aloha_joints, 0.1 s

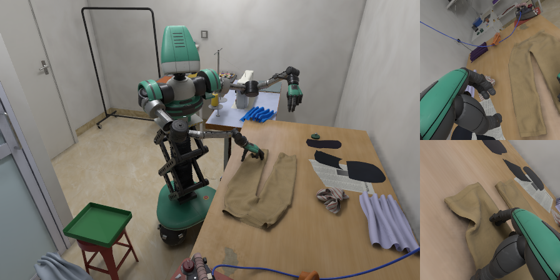R joints 72 -6 -93 66 58 -42 16, 454 246 814, 1 5 -100, 46 89 5, 96, tips 15 -13 123, 24 106 124, 6 107 125, -10 40 66, -22 39 60. L joints 55 66 -12 79 94 -87 -35, 526 444 1127, 13 -11 -98, -78 61 -17, 35, tips 15 -22 124, 23 -71 126, 6 -72 125, -10 -40 66, -22 -39 59. Torso joints 269. Base. Camera 1410 -700 1731, -72 48 -51, 56 83 -1
[0.965, 1.154, -0.218, 1.382, 1.643, -1.513, -0.614, 0.36, 0.015, -0.022, 0.124, 0.023, -0.071, 0.126, 0.006, -0.072, 0.125, -0.010, -0.040, 0.066, -0.022, -0.039, 0.059, 1.250, -0.097, -1.616, 1.148, 1.017, -0.725, 0.283, 1.00, 0.015, -0.013, 0.123, 0.024, 0.106, 0.124, 0.006, 0.107, 0.125, -0.010, 0.040, 0.066, -0.022, 0.039, 0.060, 0.269, 0.000, 0.000, 0.000]

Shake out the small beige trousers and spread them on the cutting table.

[0.965, 1.154, -0.218, 1.382, 1.643, -1.513, -0.614, 0.36, 0.015, -0.022, 0.124, 0.023, -0.071, 0.126, 0.007, -0.073, 0.126, -0.010, -0.040, 0.066, -0.021, -0.039, 0.059, 1.248, -0.095, -1.617, 1.156, 1.003, -0.720, 0.295, 1.00, 0.015, -0.013, 0.123, 0.024, 0.107, 0.125, 0.006, 0.107, 0.125, -0.010, 0.040, 0.066, -0.021, 0.039, 0.060, 0.269, 0.000, 0.000, 0.000]
